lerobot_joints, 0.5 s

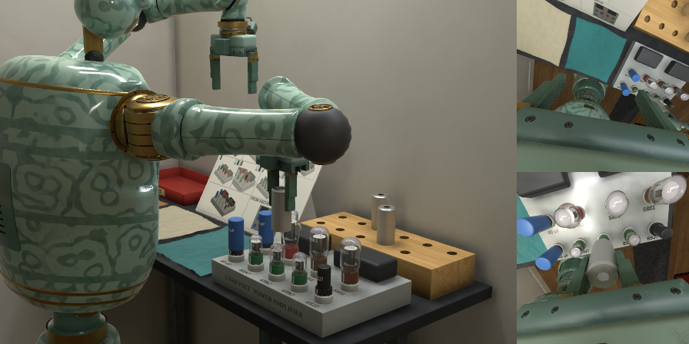R joints 104 70 -90 138 132 -112 105, 337 -269 217, 1 0 -100, 0 -100 0, 39. L joints 135 15 -99 85 164 -116 116, 443 34 414, 0 0 -100, 14 -99 0, 110. Torso joints 318. Base. Camera -570 -1339 624, 60 76 -24, 78 -62 0
{"right_j1.pos": 103.7, "right_j2.pos": 70.3, "right_j3.pos": -89.9, "right_j4.pos": 138.4, "right_j5.pos": 131.8, "right_j6.pos": -112.3, "right_j7.pos": 104.8, "right_grip.pos": 35, "left_j1.pos": 135.3, "left_j2.pos": 14.7, "left_j3.pos": -98.9, "left_j4.pos": 85.1, "left_j5.pos": 164.2, "left_j6.pos": -115.7, "left_j7.pos": 115.6, "left_grip.pos": 100, "t1.pos": 318.4, "forward.pos": 0.0, "left.pos": 0.0, "turn_left.pos": 0.0}

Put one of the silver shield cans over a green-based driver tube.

{"right_j1.pos": 102.6, "right_j2.pos": 70.7, "right_j3.pos": -90.1, "right_j4.pos": 138.7, "right_j5.pos": 130.5, "right_j6.pos": -111.5, "right_j7.pos": 104.2, "right_grip.pos": 28, "left_j1.pos": 135.3, "left_j2.pos": 14.7, "left_j3.pos": -98.9, "left_j4.pos": 85.1, "left_j5.pos": 164.2, "left_j6.pos": -115.7, "left_j7.pos": 115.6, "left_grip.pos": 100, "t1.pos": 318.5, "forward.pos": -0.1, "left.pos": 0.0, "turn_left.pos": 0.0}
